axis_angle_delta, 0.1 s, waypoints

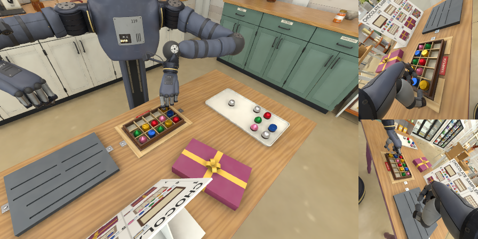R 500 -300 179, 0 0 -100, 50 87 0, 0, tips 17 35 107, 18 58 108, 7 43 74, -10 40 66, -21 39 60. L 433 76 30, 0 0 -100, -92 39 0, 22, tips 17 -21 106, 17 -73 108, 6 -44 74, -10 -40 66, -21 -39 59. Base. Camera 966 -67 515, -64 26 -72, 33 94 4

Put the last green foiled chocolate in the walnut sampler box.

right position: 0.0 0.0 0.0; rotation: -0.82 -0.45 0.35 0.3; gripper: 0.0; thumb: 0.0 0.0 0.0; index: 0.0 0.0 0.0; middle: 0.0 0.1 0.0; ring: 0.0 0.0 -0.1; little: 0.0 0.1 -0.1
left position: 1.2 2.7 2.4; rotation: 0.21 0.88 0.42 0.1; gripper: 2.2; thumb: 0.0 0.0 0.0; index: 0.0 0.0 0.0; middle: 0.0 0.0 0.0; ring: 0.0 0.0 0.0; little: 0.0 0.1 -0.1
base: 0.0 0.0 0.0
